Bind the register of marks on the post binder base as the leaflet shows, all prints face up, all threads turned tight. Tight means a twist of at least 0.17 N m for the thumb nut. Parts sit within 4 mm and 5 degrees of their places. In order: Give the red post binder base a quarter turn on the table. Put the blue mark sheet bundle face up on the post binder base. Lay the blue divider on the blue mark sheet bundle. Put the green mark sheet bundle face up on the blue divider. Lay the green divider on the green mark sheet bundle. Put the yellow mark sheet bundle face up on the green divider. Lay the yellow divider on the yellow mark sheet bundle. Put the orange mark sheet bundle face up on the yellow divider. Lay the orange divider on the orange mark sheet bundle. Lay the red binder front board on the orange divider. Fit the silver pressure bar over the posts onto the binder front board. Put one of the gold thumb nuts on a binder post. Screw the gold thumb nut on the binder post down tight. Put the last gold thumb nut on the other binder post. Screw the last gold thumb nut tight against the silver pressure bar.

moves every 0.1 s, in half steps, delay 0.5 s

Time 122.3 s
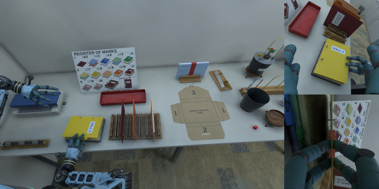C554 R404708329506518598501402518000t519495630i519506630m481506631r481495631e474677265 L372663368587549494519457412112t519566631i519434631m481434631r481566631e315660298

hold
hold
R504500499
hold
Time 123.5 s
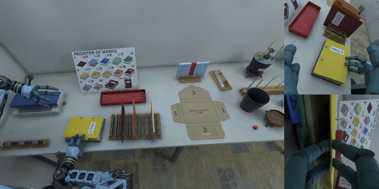C554 R404709329506525597501403525000t519495630i519506630m481506631r481495631e475677265 L371663368587549494519457412112t519566631i519434631m481434631r481566631e315660298

R500492498t500496500i500504500m500504500r500496500
R500490498t500491500i500509499m500509499r500490499
R501492494t500490500i500511500m500510500r500489499
R500494480t500493500i500507500m500507500r500493499
R500492461t500497501i500503501r500497500
R498476449504500501500e506502489
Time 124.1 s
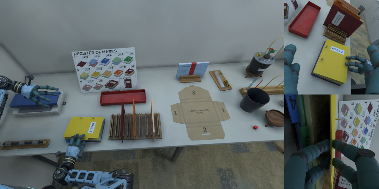C554 R404709328506526596501403526000t519492630i519508631m481508631r481492632e475677265 L372663368587549494519457412112t519566631i519434631m481434631r481566631e315660298

R498452449508498500500t500502499i500497499m500496499r500504499
R502420470513498497500t500501500i500500501m500500501r500501500
R506396499514494493500
R514388540511490488500i500501501m500502501
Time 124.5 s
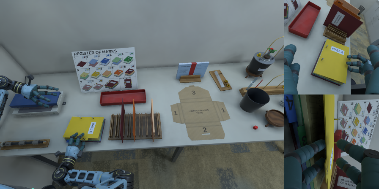C554 R404708327506526596501403526018t519483630i519517630m481517631r481483631e475677264 L372663368587549494519457412112t519566631i519434631m481434631r481566631e315660298

R522394570506486481500m500501500e541460549
R528402594501484476500e545450558
R529410604499482473500e547442561
R531414607497482473500e547438559
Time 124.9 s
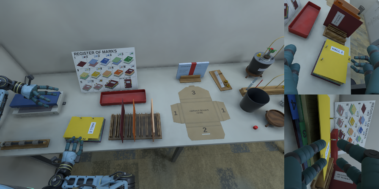C554 R404699320505522597500402522017t519484631i519516631m481516631r481484630e478677263 L371663368587549494519457412112t519566631i519434631m481434631r481566631e315660298

R533416607497482473500e546434554
R533416607495480473500e542430552
R535418607494480472500e544424546
R547420600490476471500e550416535
